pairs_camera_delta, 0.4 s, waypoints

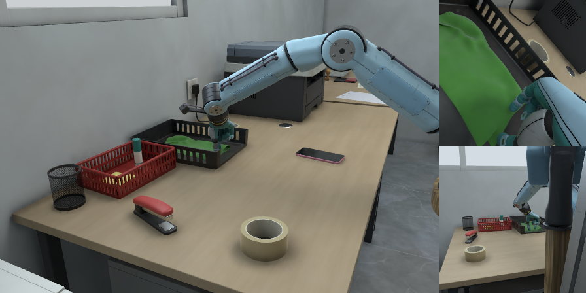R -7 10 1291, 3 93 37, 14 -37 92, 22, tips 15 21 125, 15 73 126, 6 43 75, -10 40 66, -21 39 59. Camera 483, -2 -94 -35

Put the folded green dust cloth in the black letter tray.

position x=+0 y=+10 z=+3 rotation rx=+0.6 ry=-0.2 rz=-0.2 grip=-1 thumb thumb_x=+0 thumb_y=+0 thumb_z=+0 index index_x=+0 index_y=+0 index_z=-1 middle middle_x=+0 middle_y=+0 middle_z=+0 ring ring_x=+0 ring_y=+0 ring_z=+0 little little_x=+0 little_y=+0 little_z=+0
